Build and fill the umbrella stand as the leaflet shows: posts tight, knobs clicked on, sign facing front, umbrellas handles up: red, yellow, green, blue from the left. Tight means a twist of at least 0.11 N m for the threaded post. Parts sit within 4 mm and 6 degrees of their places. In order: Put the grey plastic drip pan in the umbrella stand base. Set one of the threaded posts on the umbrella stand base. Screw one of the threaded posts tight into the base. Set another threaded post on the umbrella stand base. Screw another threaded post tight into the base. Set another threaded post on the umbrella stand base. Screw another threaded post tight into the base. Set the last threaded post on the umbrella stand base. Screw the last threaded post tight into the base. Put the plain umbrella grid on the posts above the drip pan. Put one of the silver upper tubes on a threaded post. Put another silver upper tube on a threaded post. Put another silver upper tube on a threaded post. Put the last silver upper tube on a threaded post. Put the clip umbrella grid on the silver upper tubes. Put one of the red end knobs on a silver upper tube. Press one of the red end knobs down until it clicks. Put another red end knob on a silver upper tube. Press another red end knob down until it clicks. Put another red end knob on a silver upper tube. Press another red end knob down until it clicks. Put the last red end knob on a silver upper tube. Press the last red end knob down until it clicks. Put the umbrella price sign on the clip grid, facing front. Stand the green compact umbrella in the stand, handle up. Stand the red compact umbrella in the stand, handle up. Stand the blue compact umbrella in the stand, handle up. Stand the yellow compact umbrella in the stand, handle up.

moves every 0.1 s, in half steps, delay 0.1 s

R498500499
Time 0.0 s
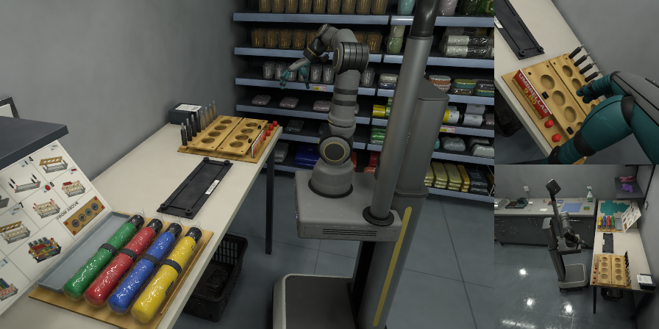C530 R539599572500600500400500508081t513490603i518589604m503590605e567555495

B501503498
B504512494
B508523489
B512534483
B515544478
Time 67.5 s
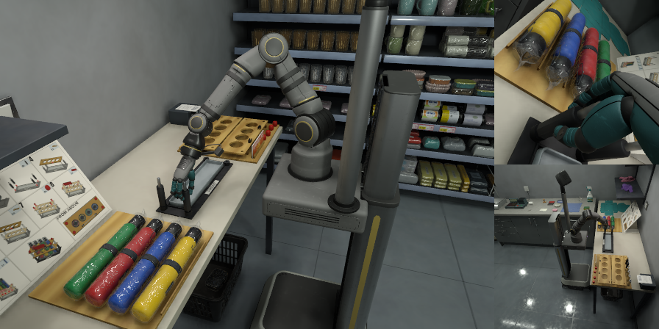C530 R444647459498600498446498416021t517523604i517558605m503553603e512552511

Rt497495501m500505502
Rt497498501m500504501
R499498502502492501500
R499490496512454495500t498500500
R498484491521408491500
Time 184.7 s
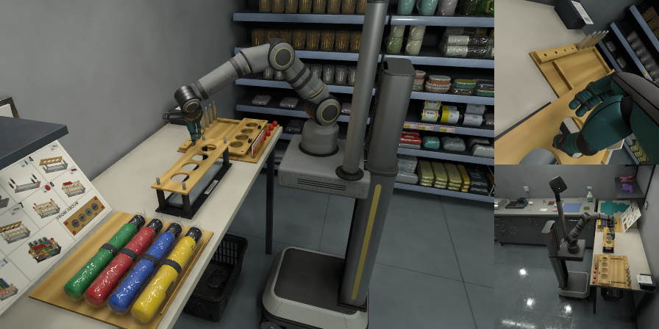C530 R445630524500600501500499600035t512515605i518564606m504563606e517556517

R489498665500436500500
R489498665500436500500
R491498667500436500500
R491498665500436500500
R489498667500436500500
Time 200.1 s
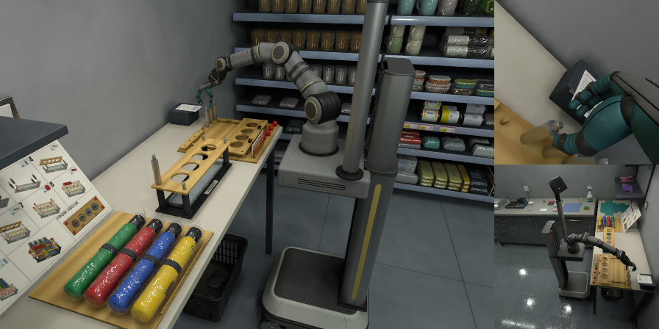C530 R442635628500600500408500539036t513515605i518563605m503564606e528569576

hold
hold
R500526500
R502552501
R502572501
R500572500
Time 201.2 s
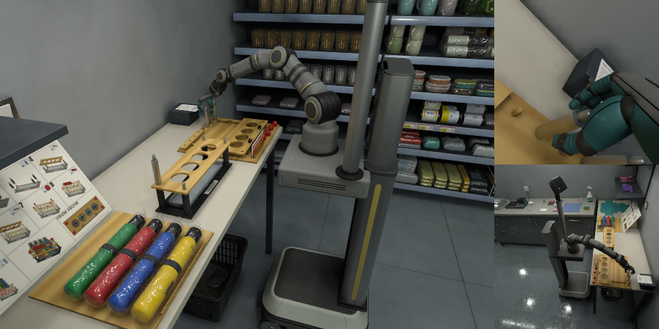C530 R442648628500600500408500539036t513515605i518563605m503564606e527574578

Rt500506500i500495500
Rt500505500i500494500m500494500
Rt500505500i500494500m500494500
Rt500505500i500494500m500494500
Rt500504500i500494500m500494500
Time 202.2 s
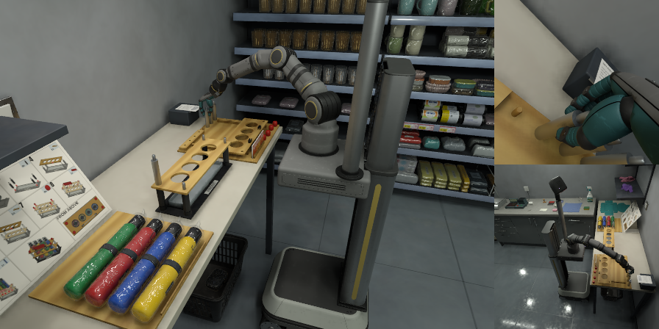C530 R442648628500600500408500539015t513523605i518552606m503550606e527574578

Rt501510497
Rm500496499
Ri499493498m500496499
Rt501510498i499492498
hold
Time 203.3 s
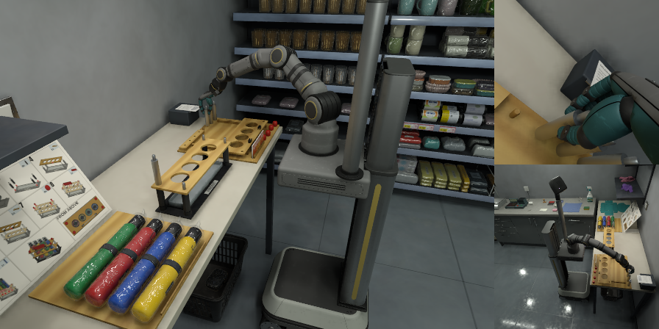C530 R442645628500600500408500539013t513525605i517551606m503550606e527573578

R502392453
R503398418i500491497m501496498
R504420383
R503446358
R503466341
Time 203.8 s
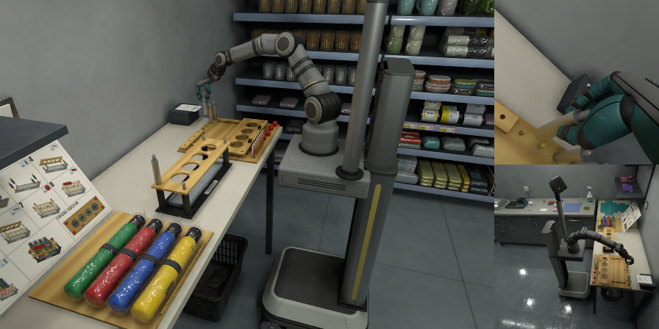C530 R442626614500600500408500539013t513525605i518551606m504550605e531559568

R504478336
R505484334
R506486332
R504488331
R504486331
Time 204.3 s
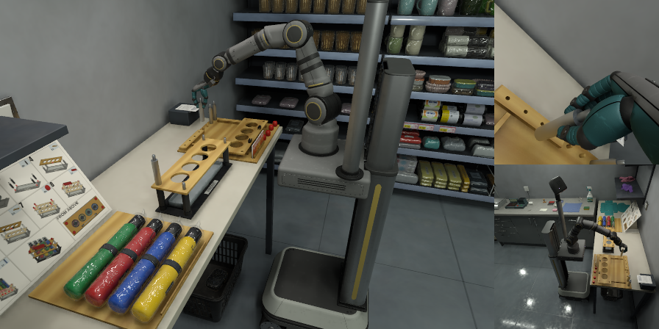C530 R443621580500600501408500539013t513525605i518551606m504550605e536546549

R503486333
R503486333
R503488333
R503488333
R503486333
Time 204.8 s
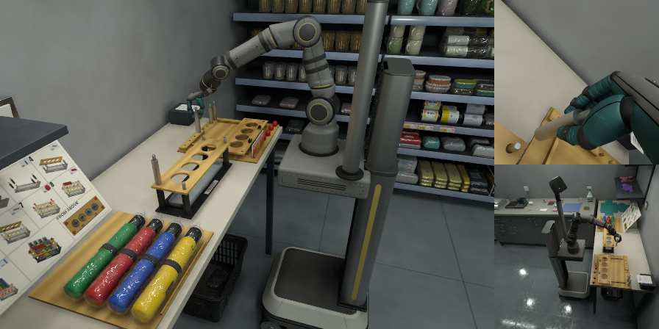C530 R443619546500600501408500539013t513525605i518551606m504550605e541542535

R503486333
R503486333
R504486331e474508483
R504486331498500501500
R503486333
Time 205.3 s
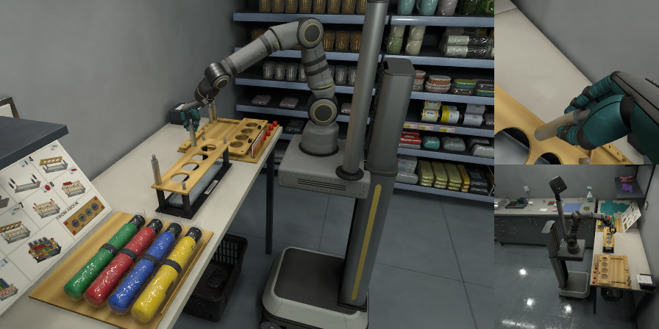C530 R444616512501600501408500539013t513525605i518551606m504550605e539542529

R503486333
R503486333
R505486334
R504486336
R504496354
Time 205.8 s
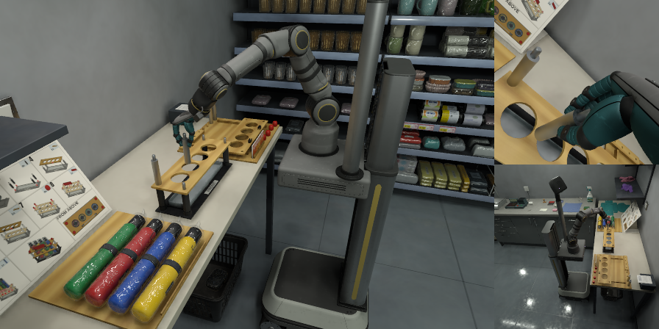C530 R444613477500600500408500539013t513525605i518551606m504550605e528547522

R505516389
R503524433
R502518468
hold
R499502498
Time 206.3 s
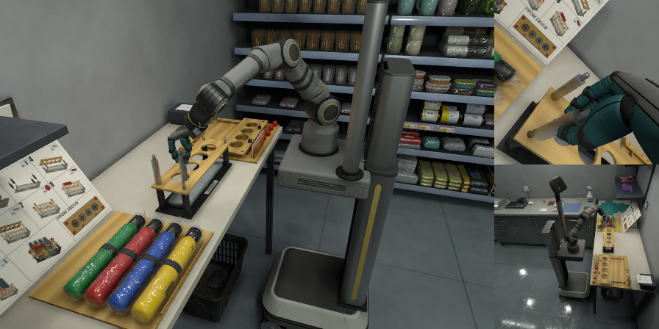C530 R445616459500600500408500539013t513525605i518551606m504550605e520555511

hold
R499500502
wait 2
R501498504
R500498506
hold
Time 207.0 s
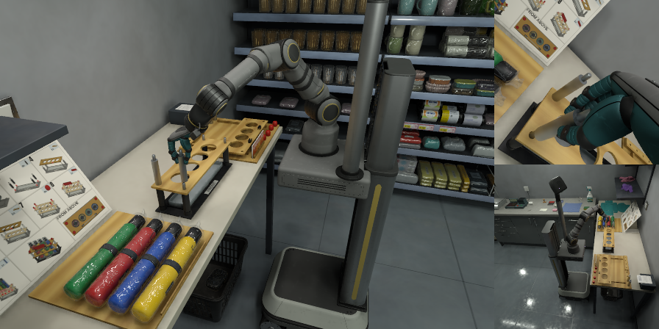C530 R445616459500600500408500539013t513525605i518551606m504550605e520556511

hold
hold
R497502503
R497508503499500502500
R495512503
R498516501
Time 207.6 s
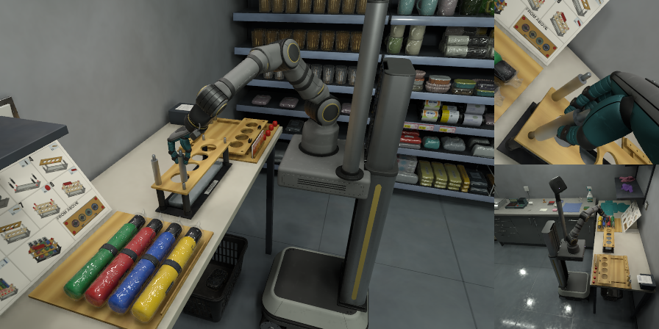C530 R445617459499600500408500539013t513525605i518551606m504550605e520555511

R499518502499500502500
R499522502
R501524502
R499526502
R500522500
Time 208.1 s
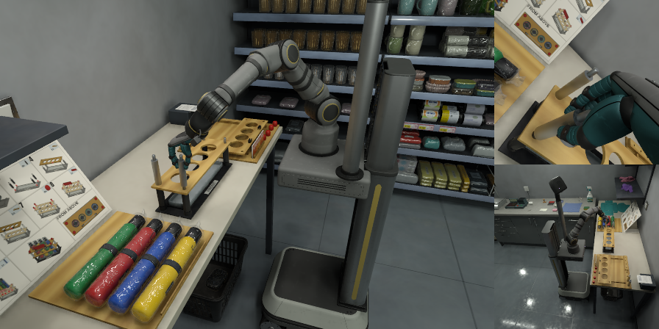C530 R444621459498600500408499539013t513525605i518551606m504550605e519556511

R499516502
R501508502
R501504502
hold
hold
Rt501509498i499493498m500497499
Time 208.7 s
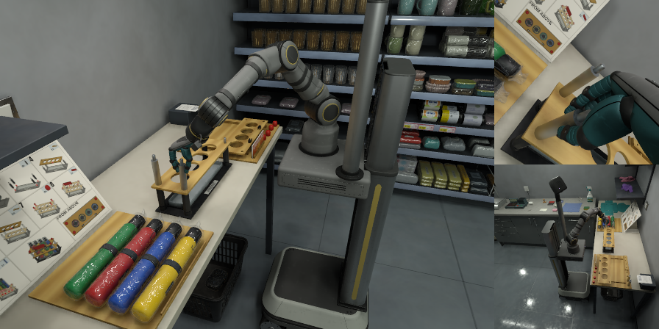C530 R445624459498600500408499539012t513526605i518551606m504550605e519557510

Rt500503499i500498499m500499499
Rt500499500i500501500m500501500
Rt500499500i500501500m500501500
Rt500498500i500502500m500502500
Rt500498500i500502500m500503500
Rt500494500i500507500m500508500
Rt500491500i500511500m500511500
Rt500493500i500508500
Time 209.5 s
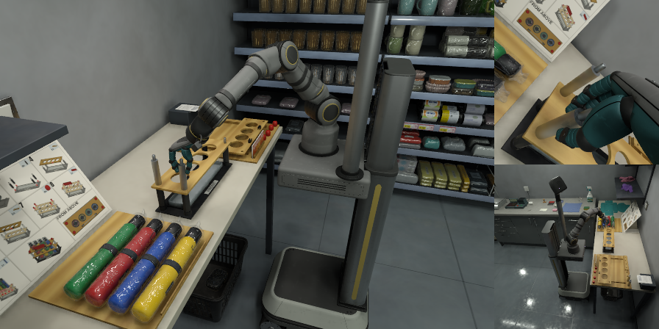C530 R445624459499600500408499539021t513522605i518556606m504554605e519557510

hold
hold
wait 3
R499494502
R499468504
R499438510
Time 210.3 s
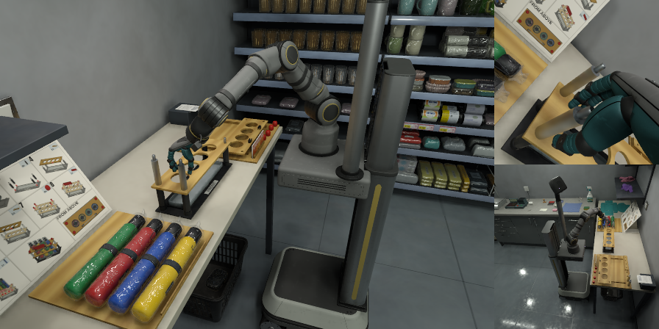C530 R445624459498600500408499539036t513515605i518563606m504563605e519557510

R500424546
R502430587500502500500
R501452629
R502474656
R500490670501504498500
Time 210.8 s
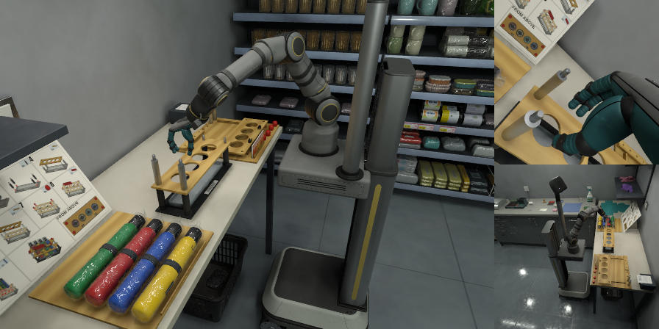C530 R444612470498600500408498539036t513515605i518563606m504563605e525550517

R501496676
R503498677501504498500
R502498679501504498500
R502498679
R502500679502504501500
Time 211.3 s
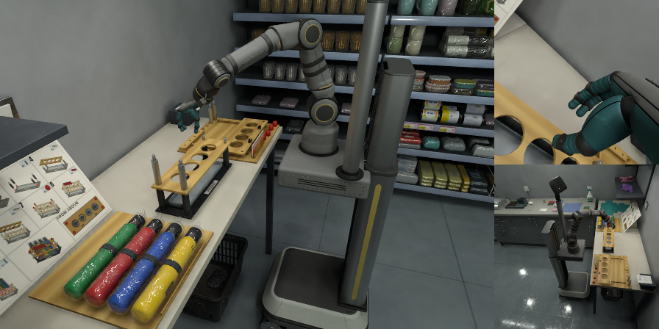C530 R445611505499600499409499541036t513515605i518563606m504563605e539542528

R502500679502504501500
R501500676500506500500
R501500676
R500504678500504500500
R502510679502504501500
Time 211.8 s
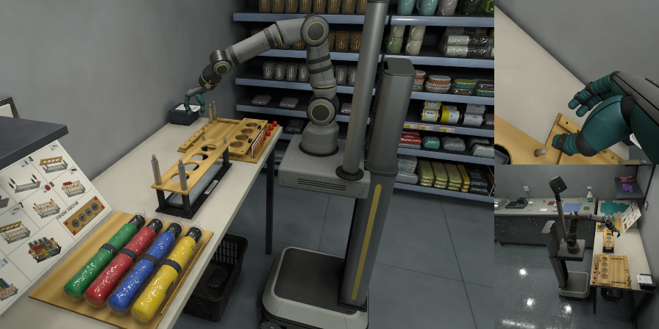C530 R445611540499600499410500544036t513515605i518563606m504563605e545541532

R502516679
R503524677502504499500
R501528676e465522569
R501530674500504500500
R503530675500504500500
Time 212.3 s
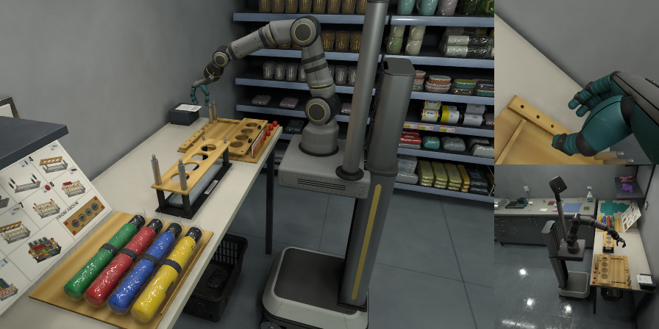C530 R445615576500600500411500546036t513515605i518563606m504563605e540543541

R503530675
R503532675502504501500
R501534674
R502534670502504501500
R502542664
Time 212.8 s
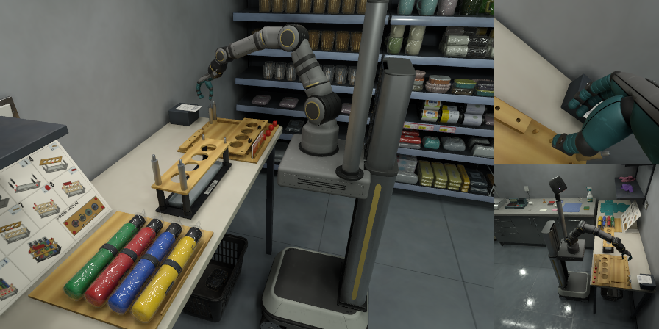C530 R445621611500600500412500548036t513515605i518563606m504563605e532553560

R502552648500504500500
R502564610
R502566569
R500550531
hold
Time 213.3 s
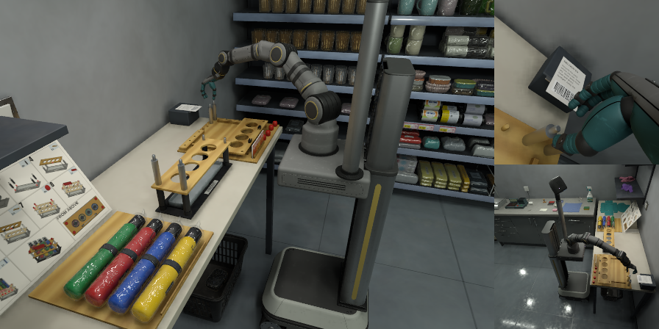C530 R446632638501600499413501550036t513515605i518563606m504563605e526571576

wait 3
R500500500
hold
hold
R499500498
hold
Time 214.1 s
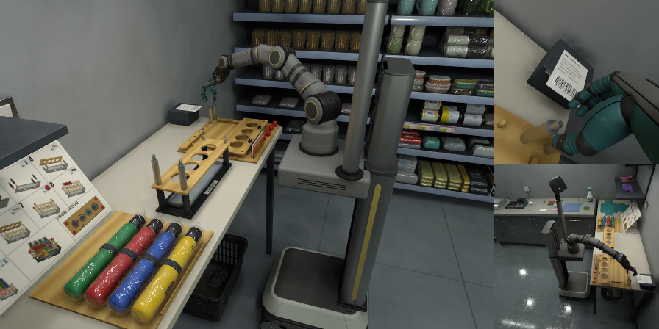C530 R446635640500600500413500550036t513515605i518563606m504563605e526573577

hold
R501500498
hold
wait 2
R500526500
R500552500502500501500
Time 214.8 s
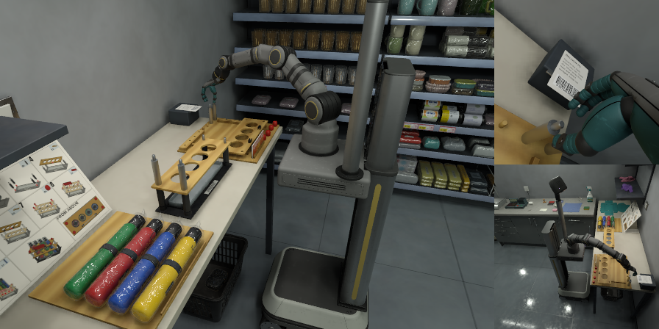C530 R446635639500600500413500550036t513515605i518563606m504563605e526572577

R500572500
R499570502
R500550500
R500526500
hold
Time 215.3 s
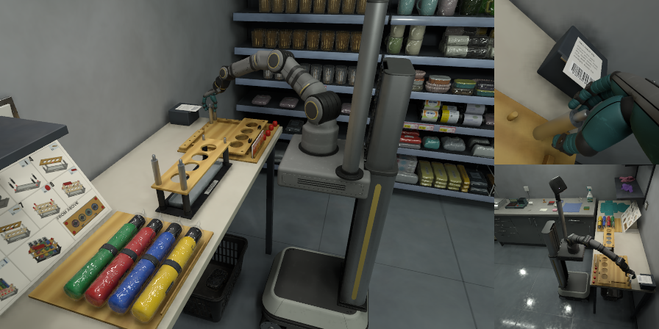C530 R446647639500600500413500550036t513515605i518563606m504563605e525576578

Rt500505500i499495500m500497500
Rt500507500i499493500m500495500
Ri500493500m500495500
Rt500505500i500492499m500495500
Rt500505500i500492499m500495500
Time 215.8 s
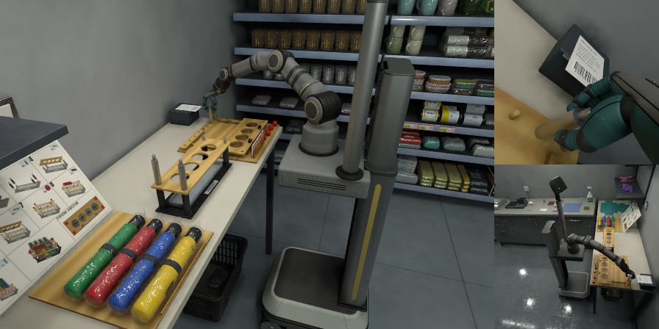C530 R446648639500600500413500550024t513521605i518557606m504559605e525577579

Ri500493500m500495500
Rt500505500i500497500m500495500
Rt500499500i500501500m500495500
Rm500495500
Rt500499499m500495500
